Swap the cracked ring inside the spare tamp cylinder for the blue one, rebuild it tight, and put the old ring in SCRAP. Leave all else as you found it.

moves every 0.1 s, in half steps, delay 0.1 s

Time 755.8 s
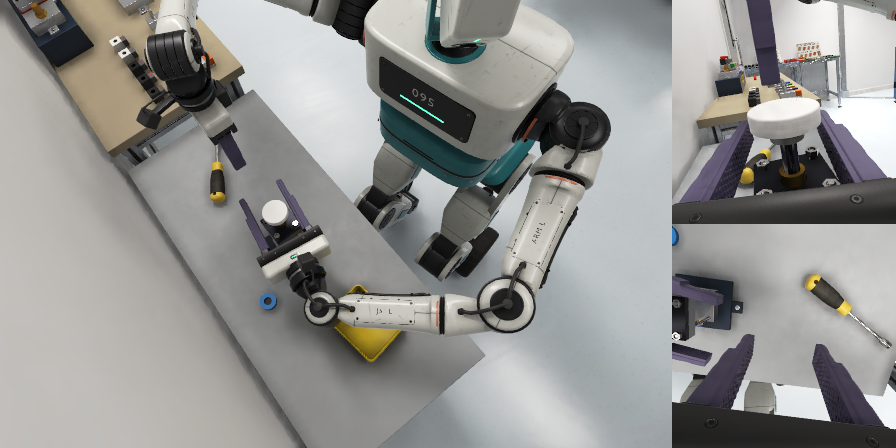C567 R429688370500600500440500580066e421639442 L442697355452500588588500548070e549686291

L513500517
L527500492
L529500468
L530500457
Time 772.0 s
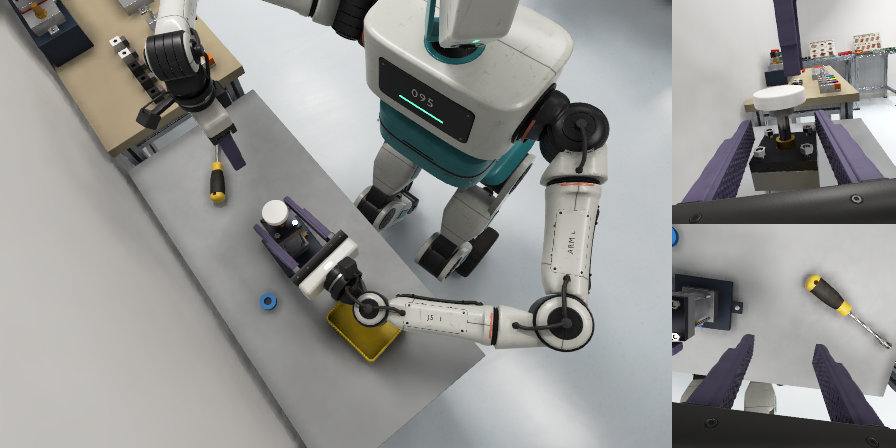C567 R429688370500600500440500580066e421639442 L448697341429500571571500571068e570687285

hold
hold
L494496495
L487494493
L477496508
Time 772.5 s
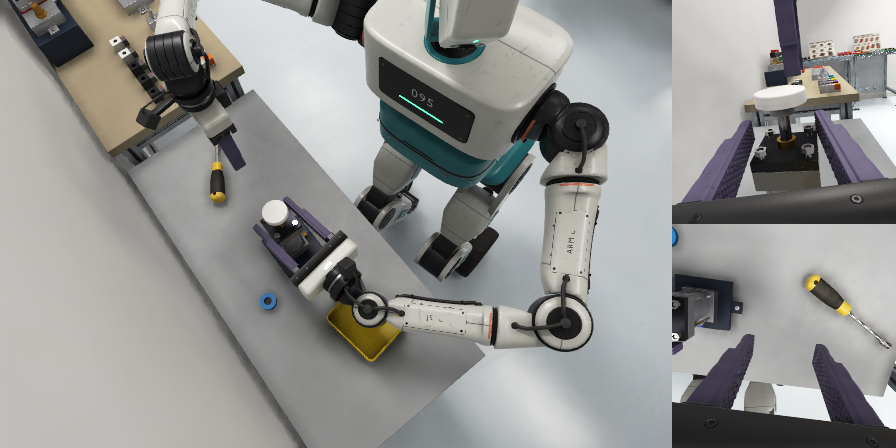C567 R429688370500600500440500580066e421639442 L448697341429500571571500571068e570687285

L470502521
L463504527
L465504529
L488500527
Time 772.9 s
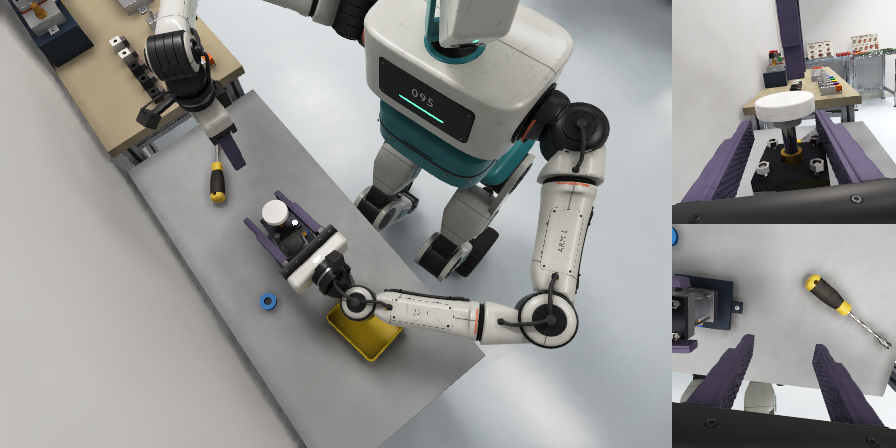C567 R429688370500600500440500580066e421639442 L443697346430500572572500570069e564688286

L513498517
L528498501
L532500479
L535502471
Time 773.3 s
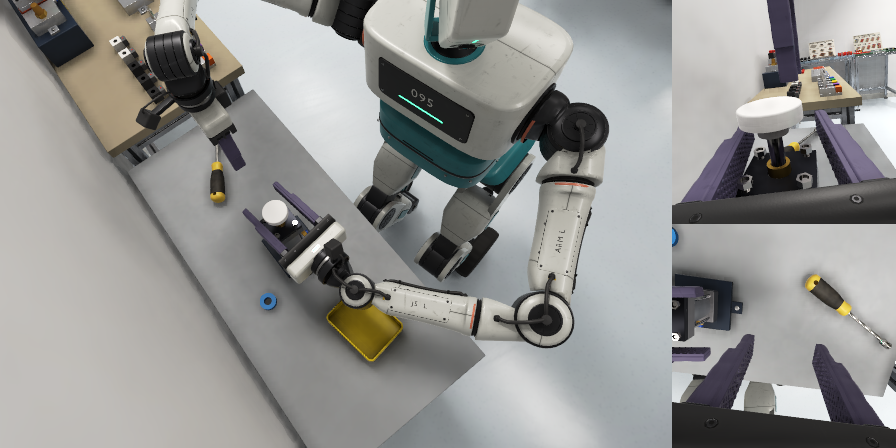C567 R429688370500600500440500580066e421639442 L443697349429500571571500571068e565689286

L533502471e535488491
L518502480e521488494
L499500486500502500500e496496500
L495500493500514498500
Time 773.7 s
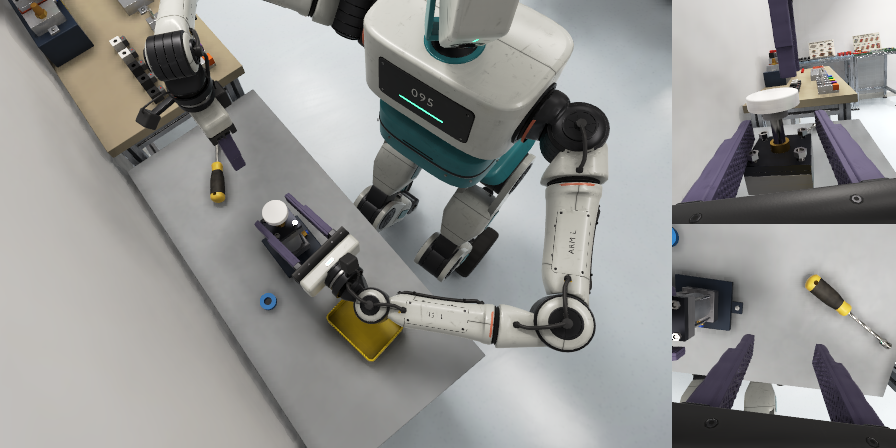C567 R429688370500600500440500580066e421639442 L449697343430500571571500570068e570687285

L500500500500530500500
L506502503500536500500
L504500502500534500500
L496496500500520500500
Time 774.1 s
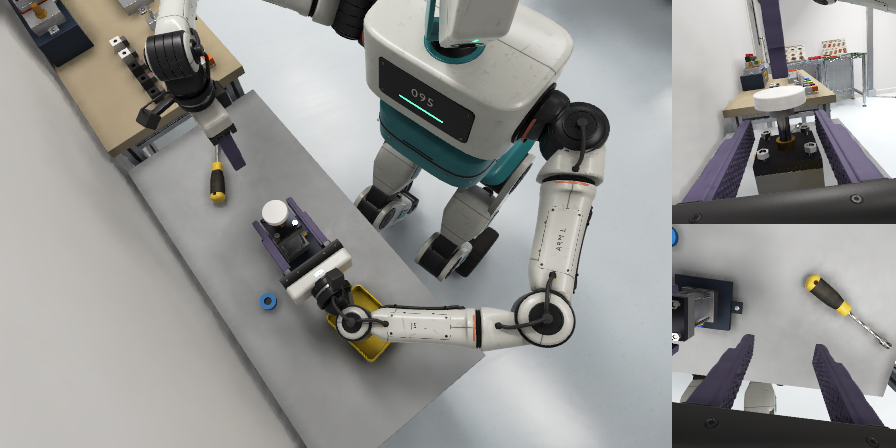C567 R429688370500600500440500580066e421639442 L449697342444500583583500556068e562686286

L488496499
L483498513
L475500528
L471502537
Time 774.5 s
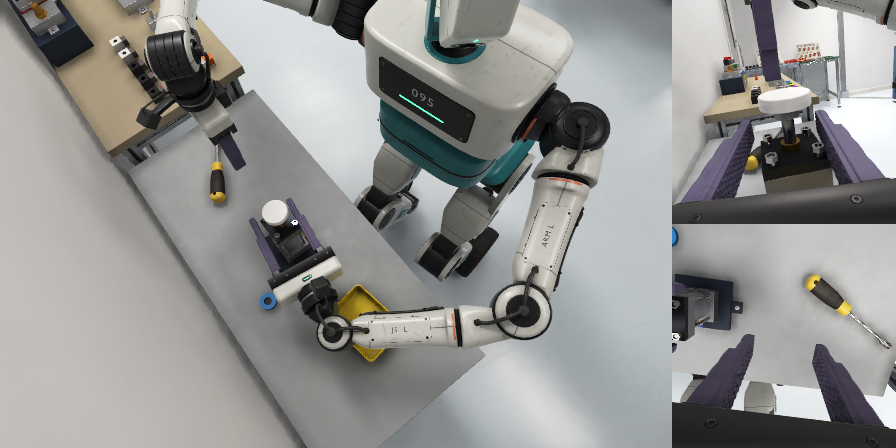C567 R429688370500600500440500580066e421639442 L448697343452500588588500548069e555685289

L474502538
L493500530500500500500
L514498517e517490491
L527498494e527488486
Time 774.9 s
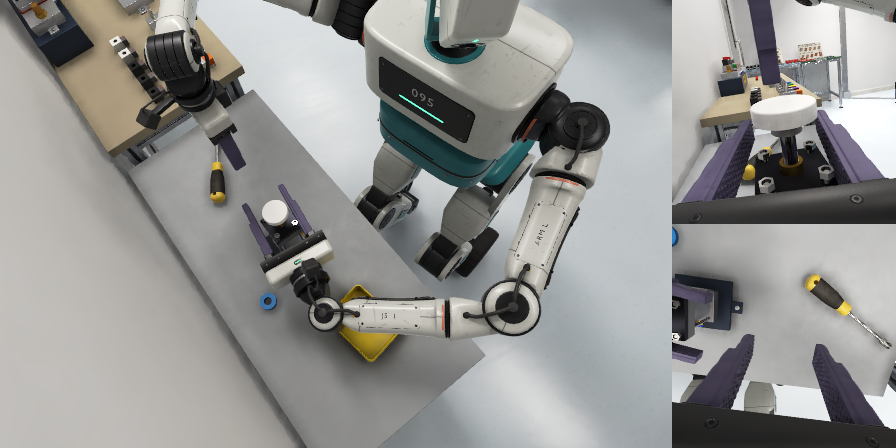C567 R428688370500600500440500580066e421640442 L445697352452500588588500548068e553685290

L527500470e527496488
L528502462
L524502462
L510502473
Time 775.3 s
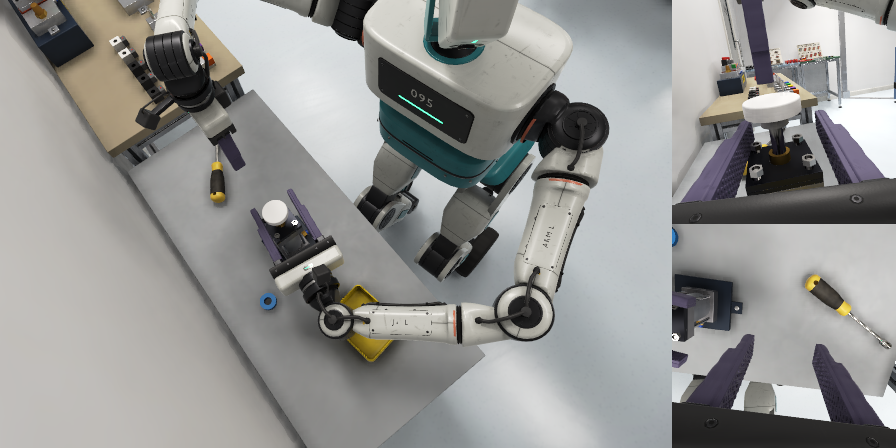C567 R428688370500600500440500580066e421640442 L449697347451500587587500549069e557685288

L495502486
hold
hold
hold
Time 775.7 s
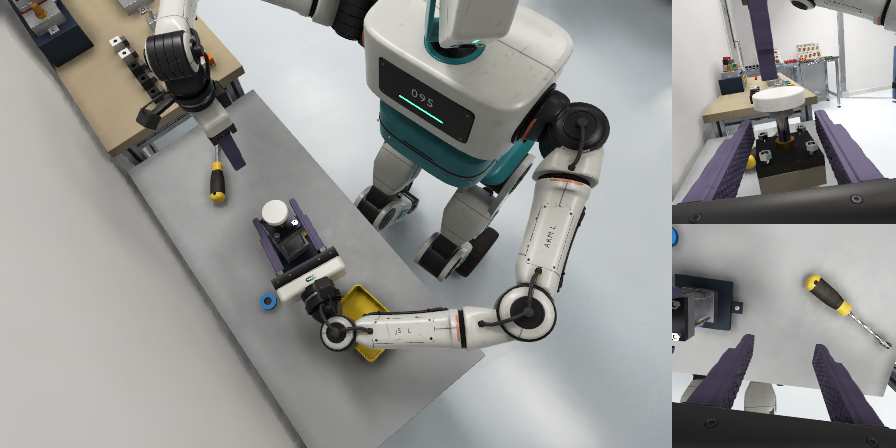C567 R429688370500600500440500580066e421640442 L450697343452500588588500548068e557685288

L494500503500488500511
L487504509498480500516
L489516509498480500500
L491528505500484500500
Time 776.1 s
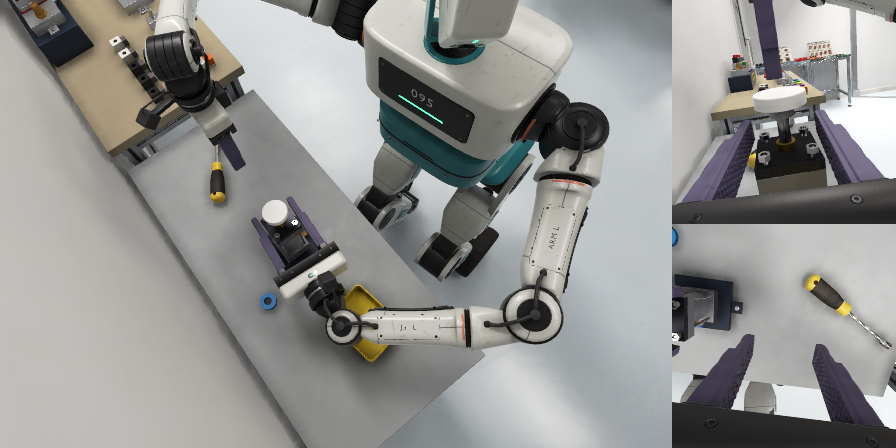C567 R429688370500600500440500580066e421640442 L448698344444500583583500556078e561686287

L496532502
L498528500
L498518500
hold
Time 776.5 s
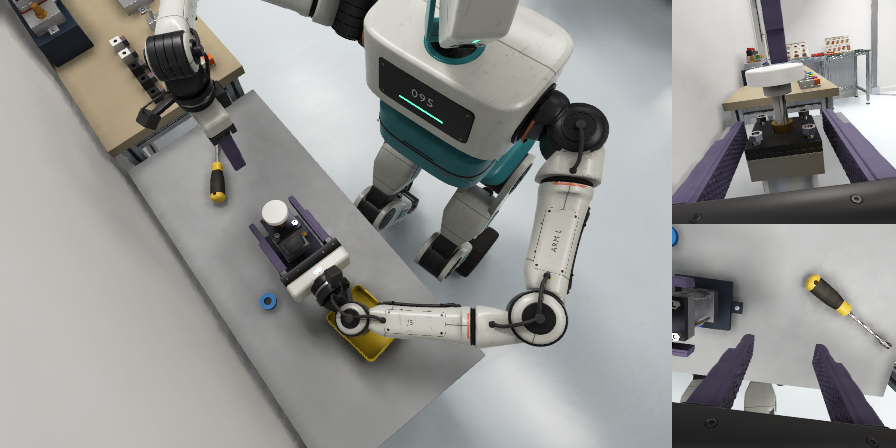C567 R429688370500600500440500580066e421640442 L447704344440500580580500560084e562690287

hold
L500500500500500500466
hold
hold
hold
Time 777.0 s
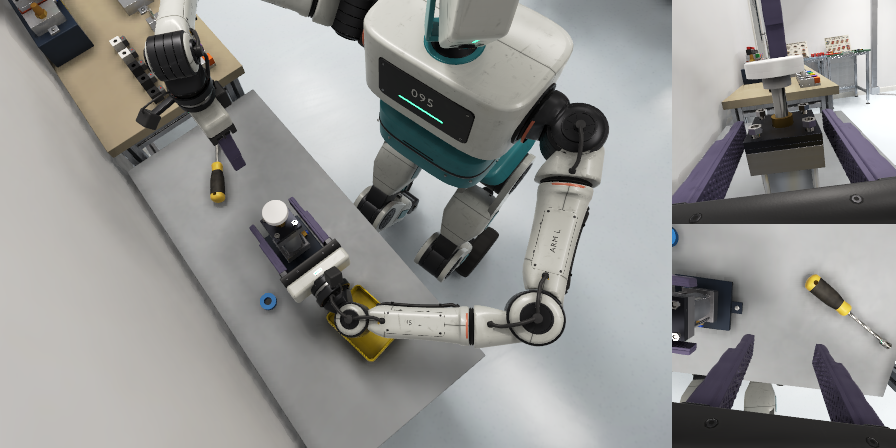C567 R429688370500600500440500580066e421640442 L447704344440500580580500560065e562690287

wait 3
L500496500
L500492500
L500488500
L500486500
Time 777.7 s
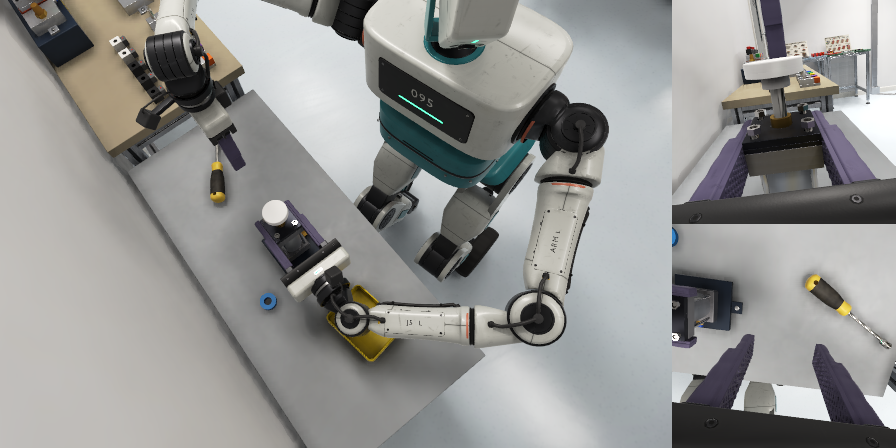C567 R429688370500600500440500580066e421640442 L447704345440500580580500560060e562690287

L500490500
hold
hold
L500488500
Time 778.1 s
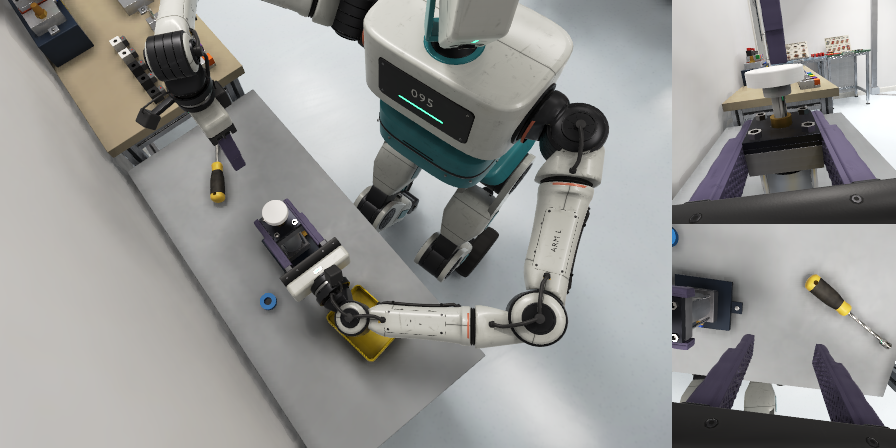C567 R429688370500600500440500580066e421640442 L447703345440500580580500560060e562689287

L500478500
L500458500
L500438500e501462492
L500424500e503448490
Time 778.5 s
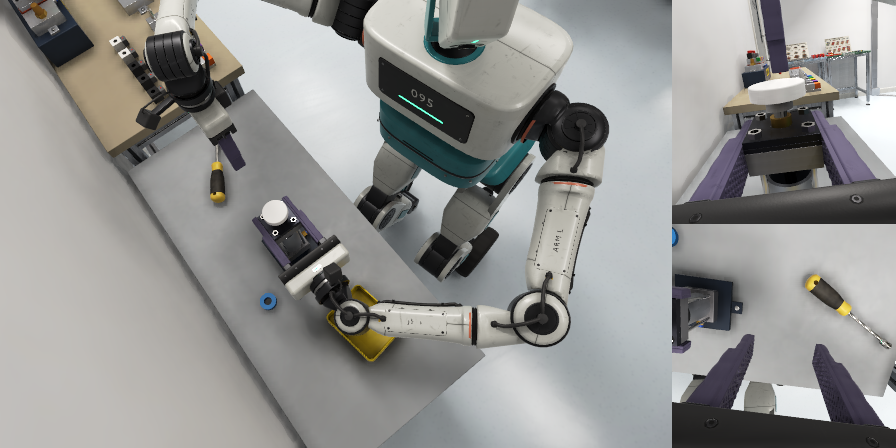C567 R429688370500600500440500580066e421639442 L447696344440500580580500560060e563685286

L498416500
L500416500
L500416500
L502424496
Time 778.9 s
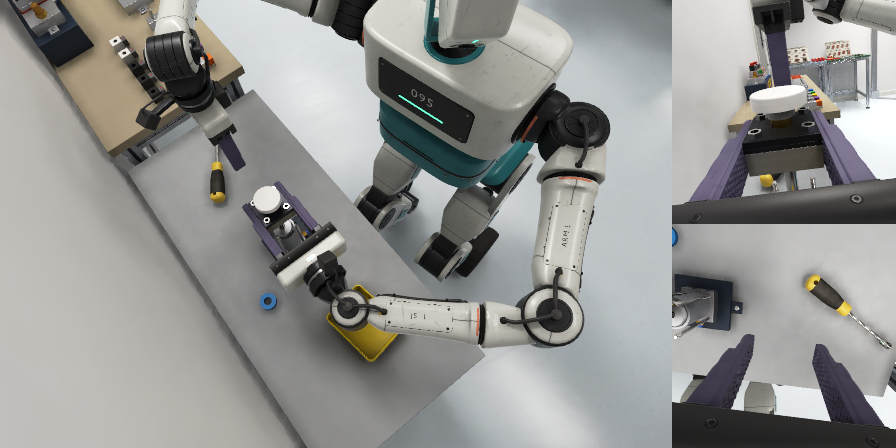C567 R429688370500600500440500580066e421639442 L447679344440500580580500560060e563674285

L509434491
L525456468
L543480446e547490490
L555494429e555496489
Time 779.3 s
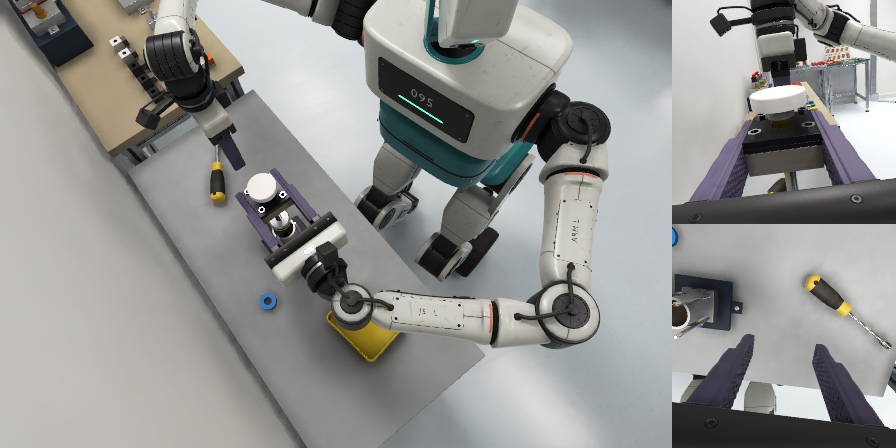C567 R428688370500600500440500580066e421639442 L451667340440501580580500560060e569670283

L559496425e555496493
L559498423e551500495
R502500498 L557500423e546498498
R514500483 L557498423
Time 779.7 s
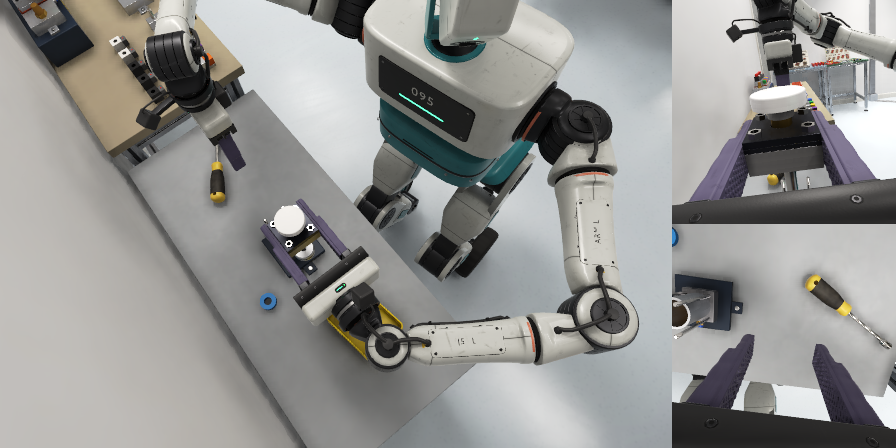C567 R429688370500600500440500580066e421639442 L462667325440500580580500560060e578669282

R529504464e505486464 L559496421
R543506444e509478445 L559496421
R550508432e512480431 L559498421
R553510428e517484425 L559498423
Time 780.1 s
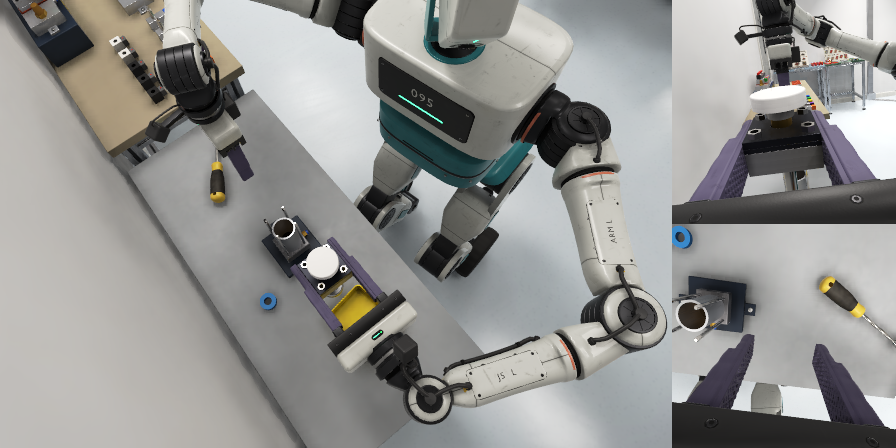C567 R436689361500600500440500580066e423636431 L476667306440500580580500560060e587669282

R555508429e521486426 L559496423
R555508429500498500500e525490426 L559496423
R552508430e527492428 L555498427
R543508442 L544498440
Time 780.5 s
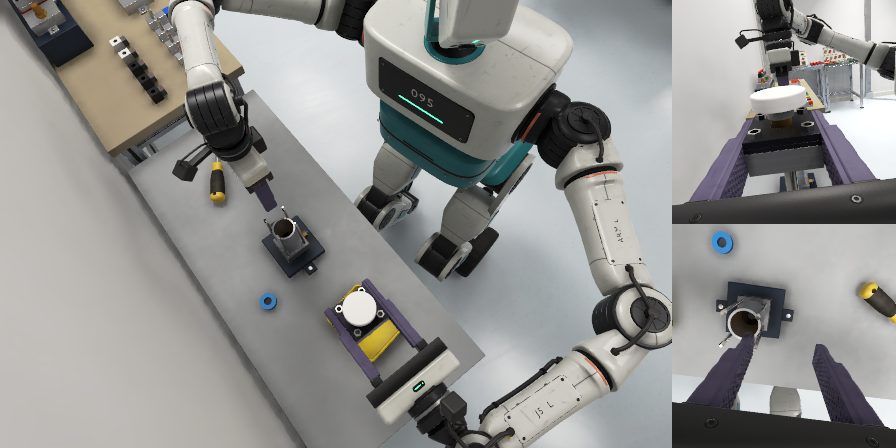C567 R446691347500600501440499580066e427634418 L488667291440500580580500560060e589669282

R532504457 L532498459
R518502478 L516498481
hold
L498496502
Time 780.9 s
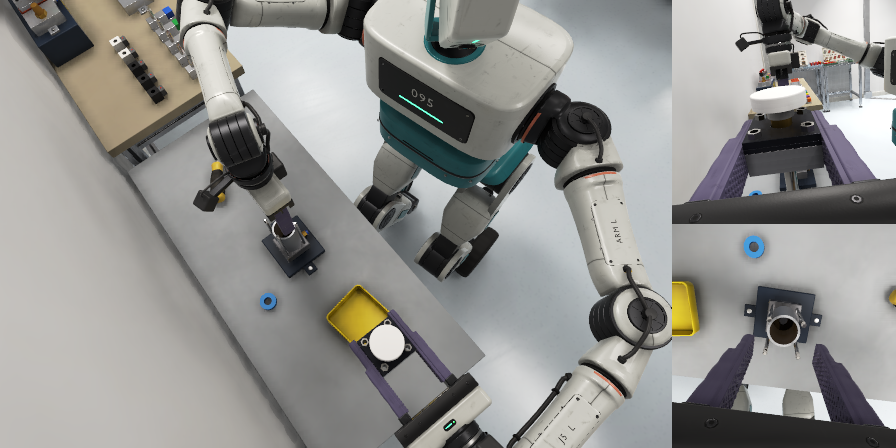C567 R454692337500600501440499580066e432633408 L496667281440500580580500560060e588669282

hold
hold
hold
R498518500 L500498500
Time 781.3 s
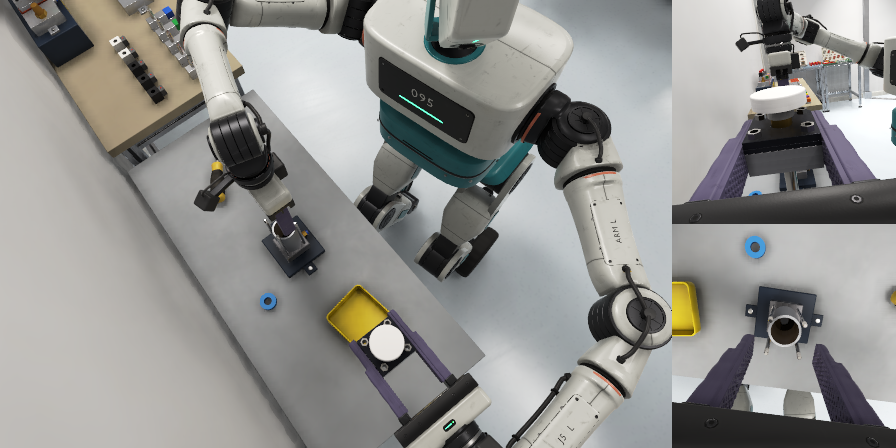C567 R454692337500600501440499580066e431633408 L495667281440500580580500560060e588669282

R498538500
R498554500
R500562500
R500566500e490522499
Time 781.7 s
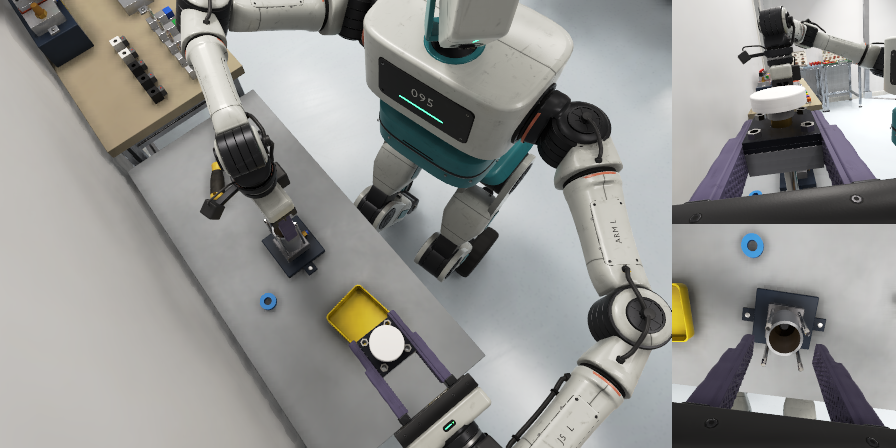C567 R453703337500600501439499580066e429638407 L495667281440500580580500560060e588669282

R500564500
R500554500
R500540502
R500522502
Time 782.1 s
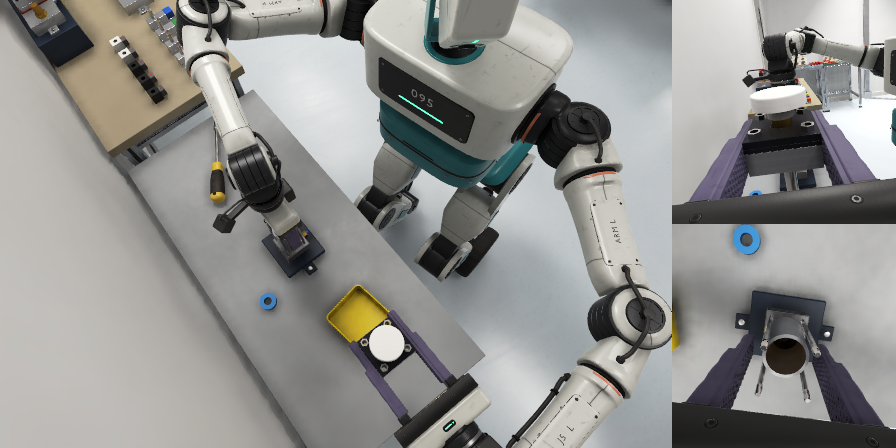C567 R453715337500600501440499580066e427642407 L495667281440500580580500560060e588669282

hold
hold
R500500500500500500473
hold
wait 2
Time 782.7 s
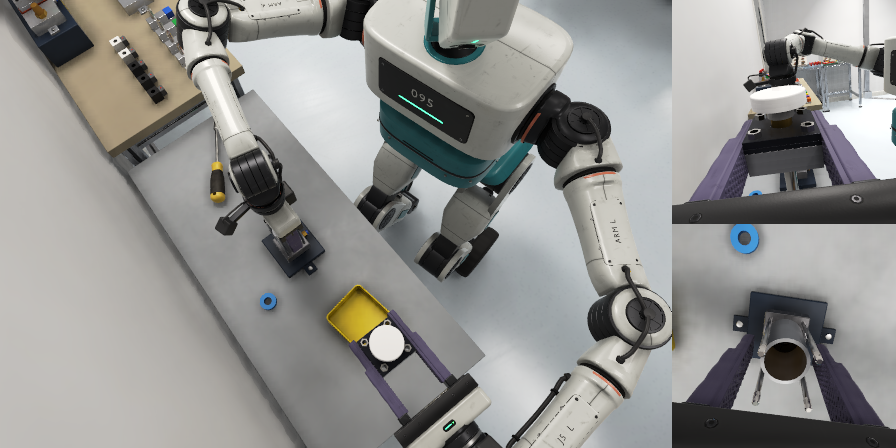C567 R453716337500600501440499580056e427643407 L495667281440500580580500560060e588669282

hold
hold
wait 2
R502478500
R502456500
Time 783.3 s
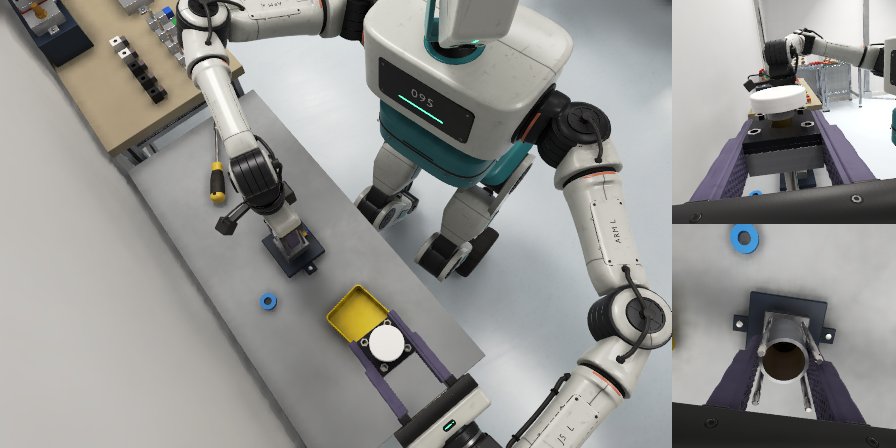C567 R453716337500600501440499580047e427643407 L495667281440500580580500560060e588669282

R500438502
R500430502
R500426502e514468505
R500426500e516466503
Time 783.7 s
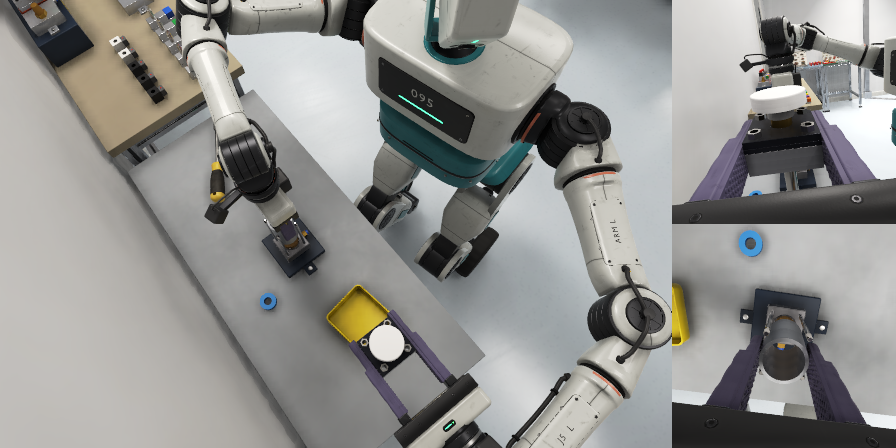C567 R453700337500600501440500580047e430637408 L495667281440500580580500560060e588669282

R500426500e518468502
R500428500
R492432497
R480440494
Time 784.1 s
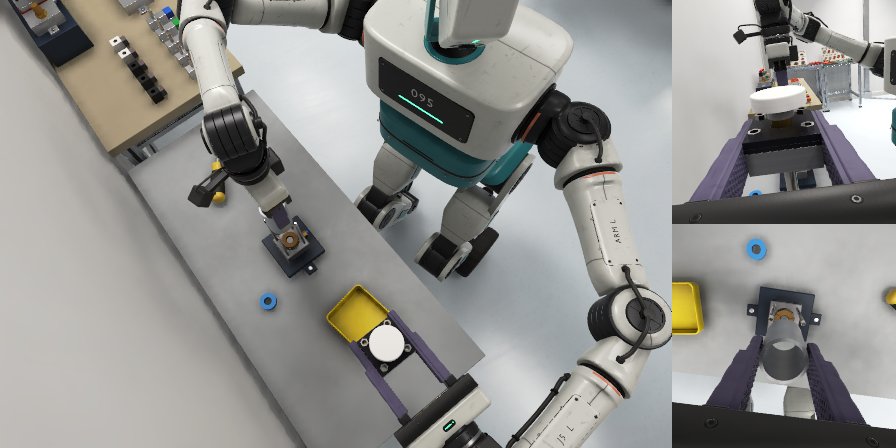C567 R452684336500600501440500580047e433631408 L495667281440500580580500560060e588669282

R451462486
R426486475
R412510470
R416530470
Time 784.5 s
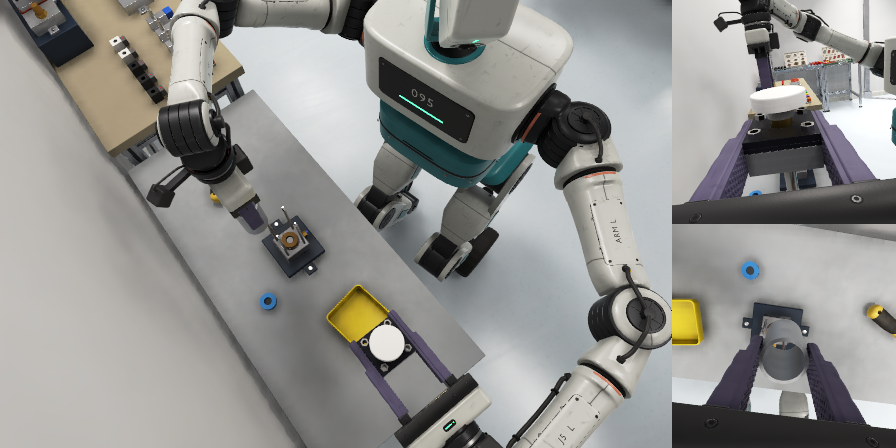C567 R438680332501600501440500580047e435632403 L495667281440500580580500560060e588669282

R438558478
R463584487e482532500
R482598494498500502500
R496602500
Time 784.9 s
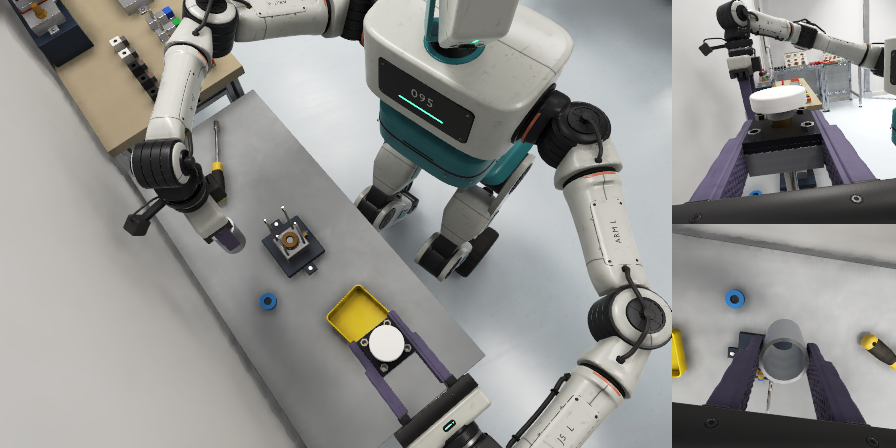C567 R429697328500600501440499580047e431640402 L495667281440500580580500560060e588669282

R500602500
R500598500
R502584500
R502566500
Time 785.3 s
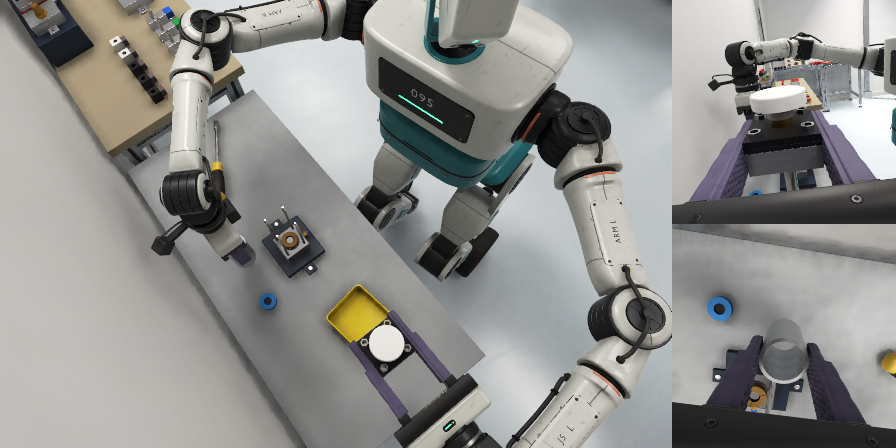C567 R429718328500600501440500580047e427649403 L495667281440500580580500560060e588669282

R500544500
R500526500
R500512502
hold
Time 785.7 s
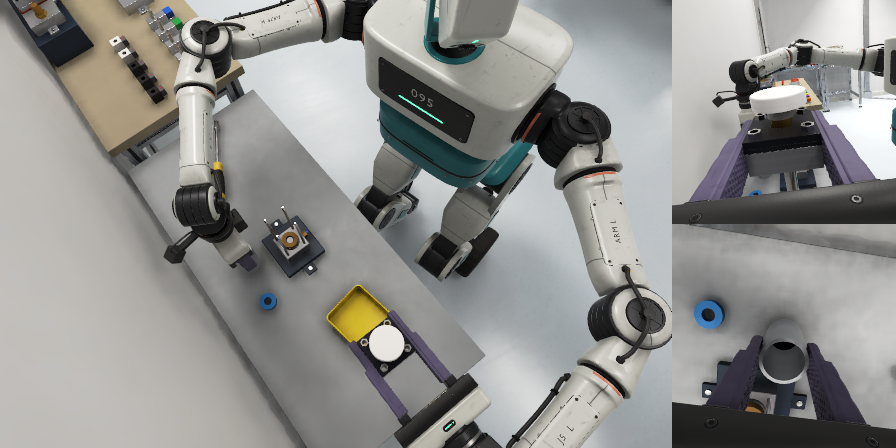C567 R429725328500600500440500580047e426652403 L495667281440500580580500560060e588669282

hold
hold
R500500500500500500517
hold
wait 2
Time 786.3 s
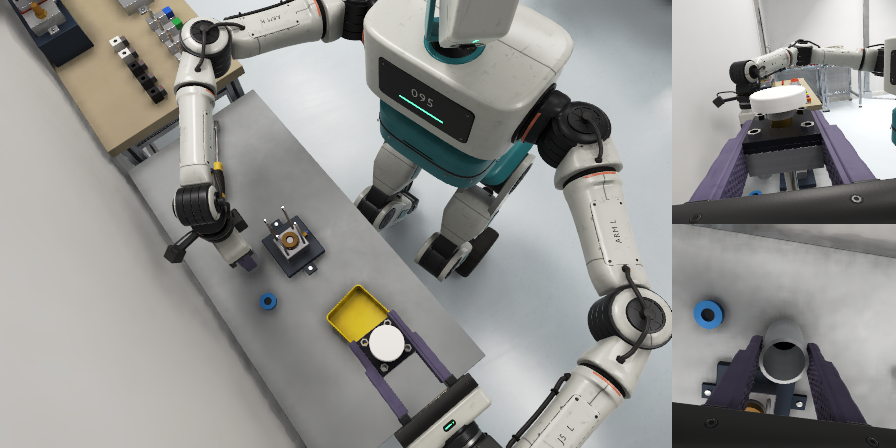C567 R429725328500600500440500580058e426652403 L495667281440500580580500560060e588669282

hold
hold
R502488500
R502468500e506478499
R500444500
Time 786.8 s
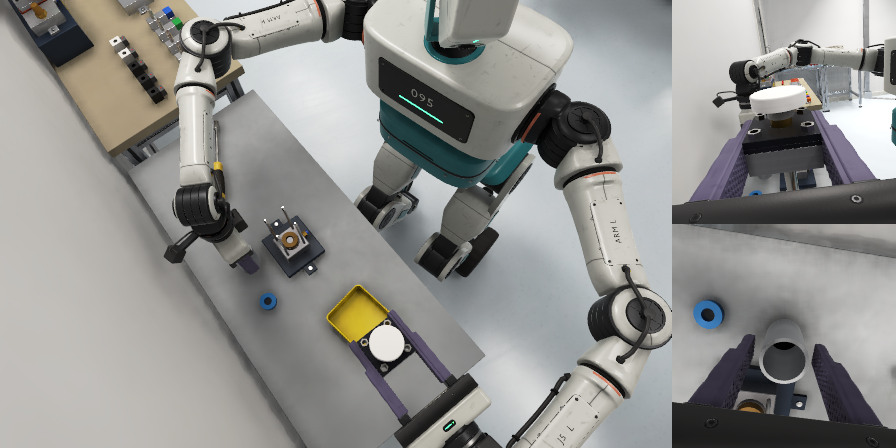C567 R429723328500600500440500580064e426650403 L495667281440500580580500560060e588669282

R500422502
R502410502
R506408503
R525422510502500500496
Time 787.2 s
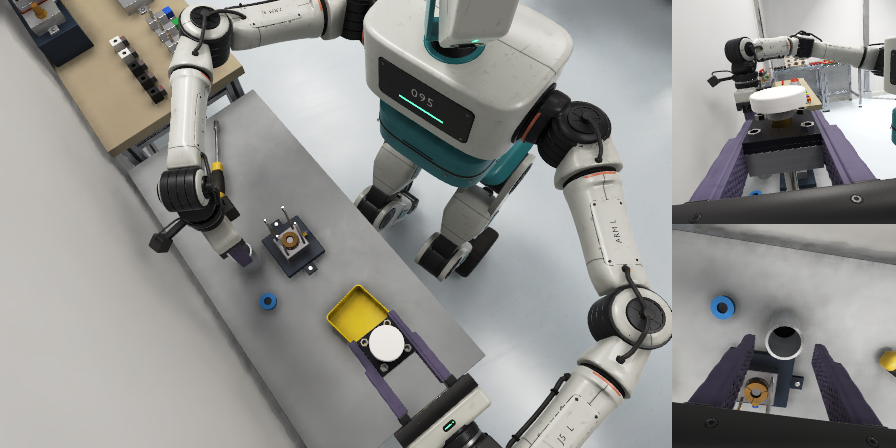C567 R429709328500600500440500580064e428645403 L495667281440500580580500560060e588669282

R552442521
R576466529500500500492
R587484532e502474524
R580494529500500500490e505478516
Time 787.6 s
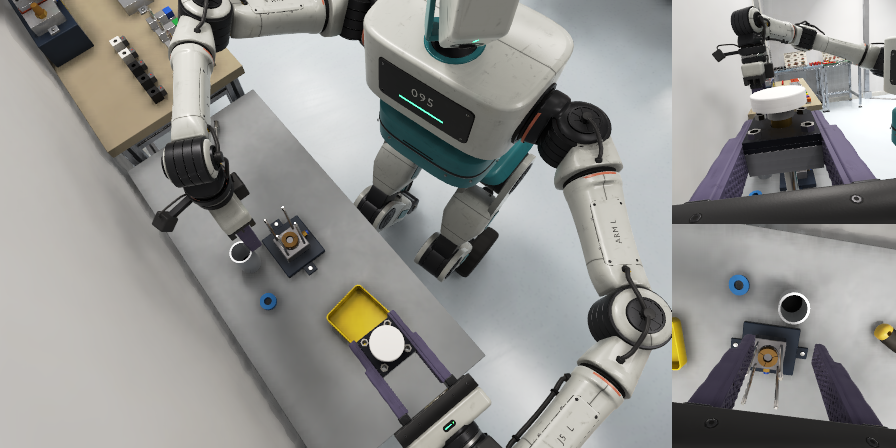C567 R442695333500600500440500580057e430636407 L495667281440500580580500560060e588669282

R560498524e505486507
R537500513
hold
R504500502
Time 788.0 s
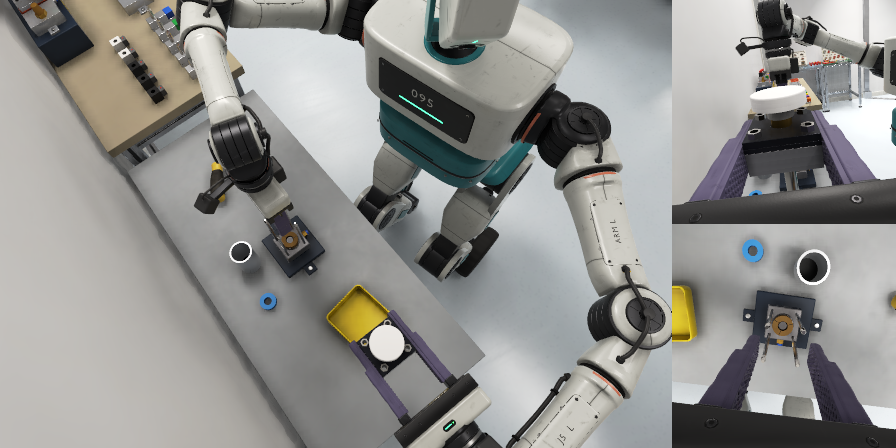C567 R453695337499600500440500580054e431634408 L495667281440500580580500560060e588669282

hold
hold
R500516500
R502536500500500500497
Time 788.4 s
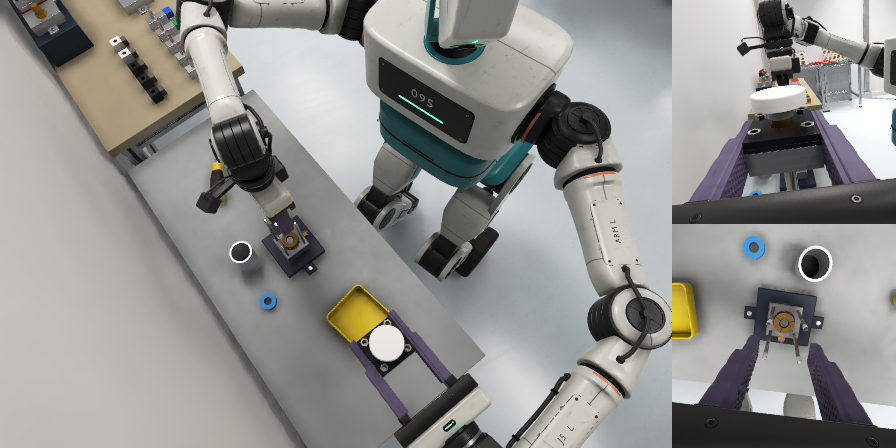C567 R453696337500600500440500580054e430635408 L495667281440500580580500560060e588669282

R502558502
R502574502
R500582502
R500582500e488530495
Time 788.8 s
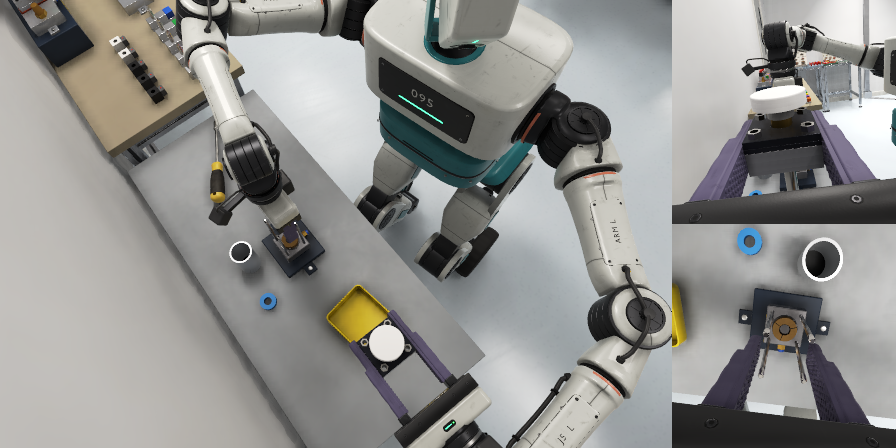C567 R454709337500600500440499580051e428639408 L495667281440500580580500560060e588669282

R500574500e493524493
R502562500
R502544500
R500530502
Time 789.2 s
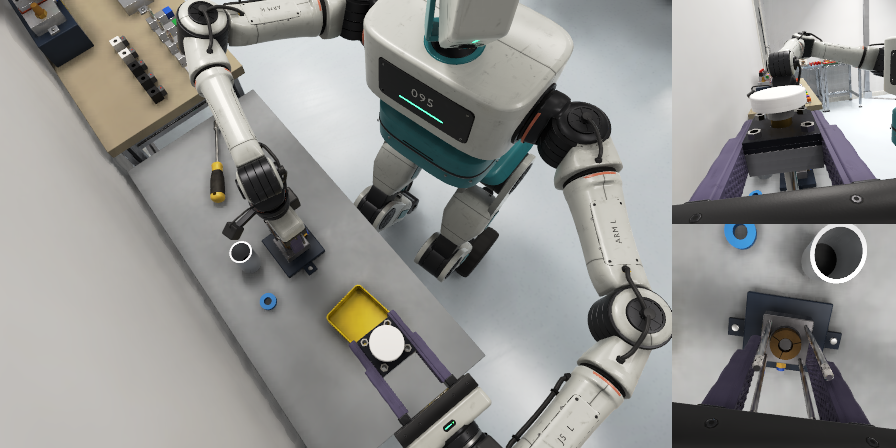C567 R454724337500600501440499580051e426646406 L495667281440500580580500560060e588669282

R500514502
hold
hold
R500498500500500500478
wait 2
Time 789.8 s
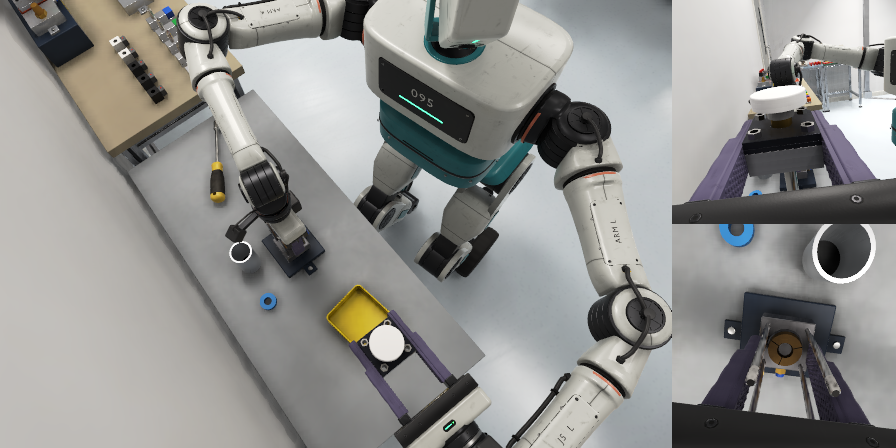C567 R454727337500600500440500580051e426648406 L495667281440500580580500560060e588669282

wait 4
R500500500500500500492
hold
hold
R500480500
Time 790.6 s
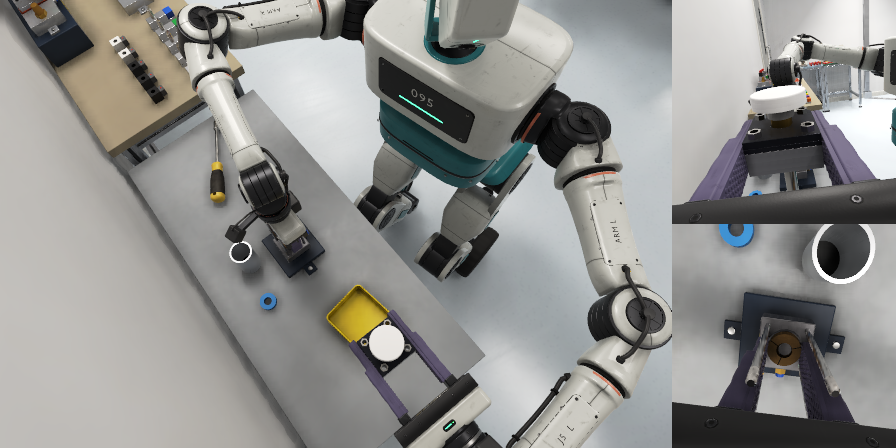C567 R453727337500600501440499580035e426648406 L495667281440500580580500560060e588669282

R500454500
R500430500
R500414500
R500406500e515458507
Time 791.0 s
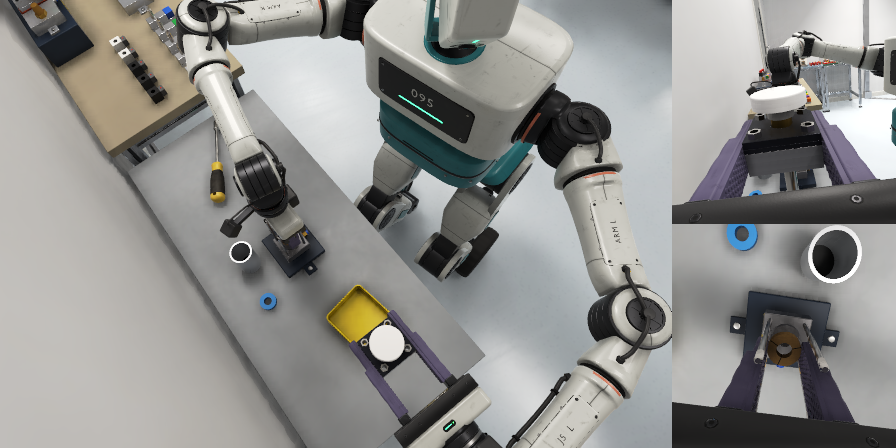C567 R453716337500600500440500580035e427642407 L495667281440500580580500560060e588669282

R502406500e518458506
R504412496500498500500e518464502
R511424489498494502500e521470494
R529452466490484505500e524478480
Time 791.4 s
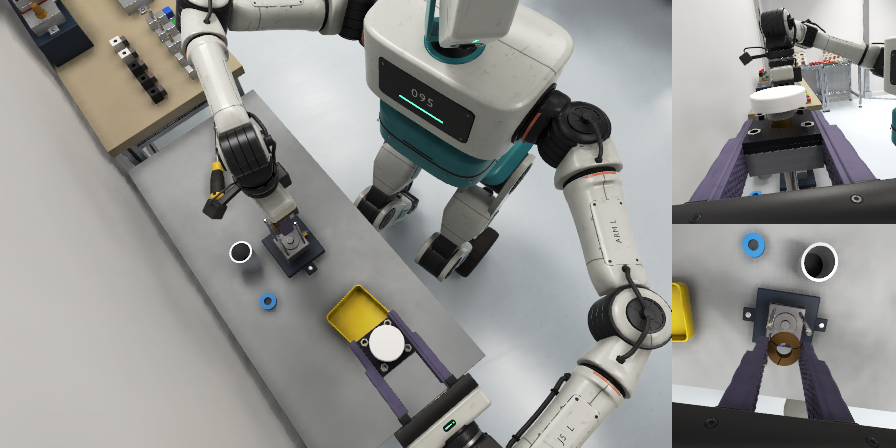C567 R454698337500600500439500579035e430636408 L495667281440500580580500560060e588669282

R549478442483474507500e527486468
R563494427479468508500
R569496420477466508500
R572498418477464508500
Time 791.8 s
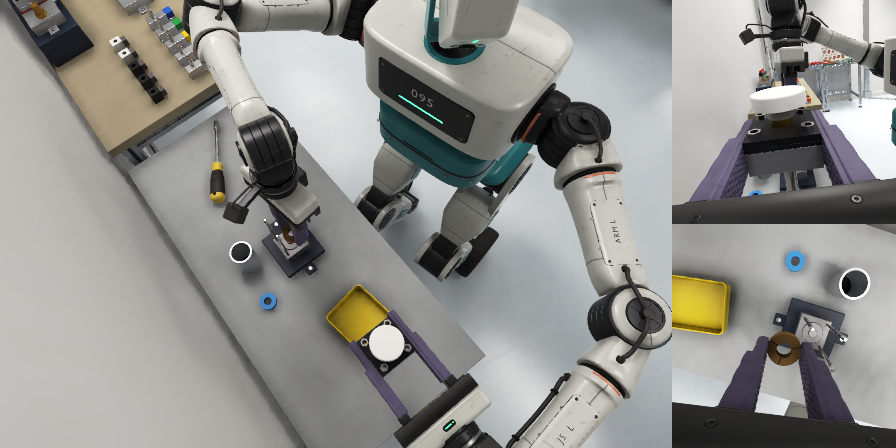C567 R463691325496599489426505567035e436632401 L495667281440500580580500560060e588669282

R572500418475464510500
R571506420475464510500
R569514424475464508500e529508463
R563536429477468506500e523516464
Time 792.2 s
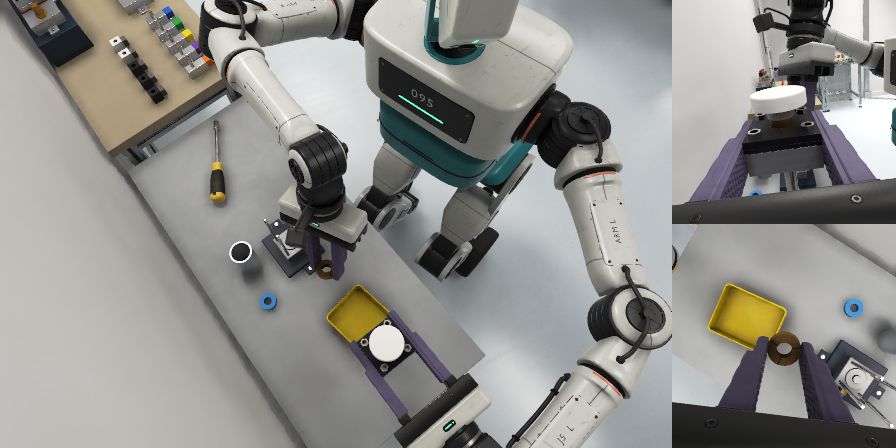C567 R481692306495595469409508540035e446634389 L495667281440500580580500560060e588669282

R554560441481474506500
R538578457486482505500
R522586476492488503500
R511574491496494500500
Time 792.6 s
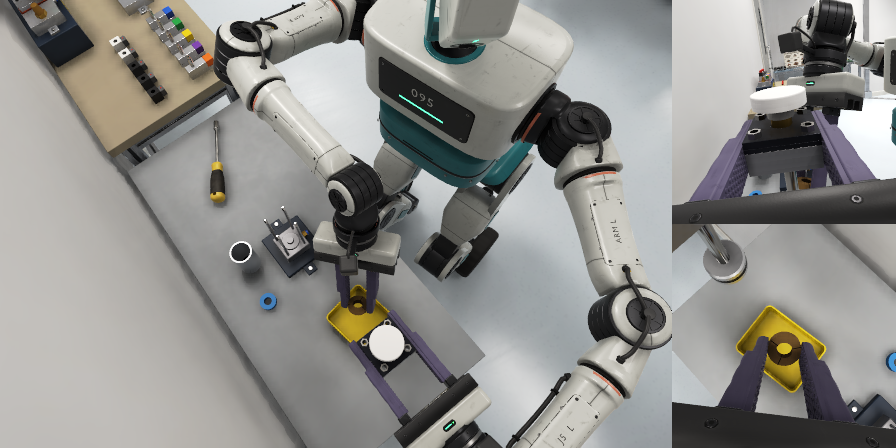C567 R492706294497591458403508523035e448641382 L495667281440500580580500560060e588669282

R502554498
R500528502
hold
hold
